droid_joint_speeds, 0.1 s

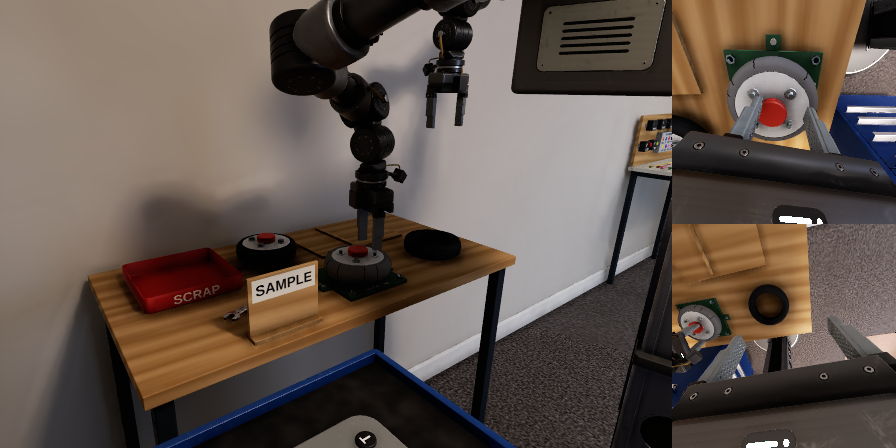R joints 114 43 -121 124 -69 6 -2, 441 -299 1170, 0 0 -100, -19 -98 0, 110. L joints 71 3 -107 85 -71 -17 56, 441 31 937, 0 0 -100, -90 44 0, 55. Torso joints 946. Base. Camera -58 769 1255, 60 -74 -30, -78 -63 1

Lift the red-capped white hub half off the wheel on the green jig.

[-0.01, -0.02, 0.00, -0.02, 0.00, 0.01, 0.00, 0.00, -0.03, 0.09, 0.09, -0.15, 0.02, 0.03, 0.21, 0.50, 0.000, 0.000, 0.000, 0.00]
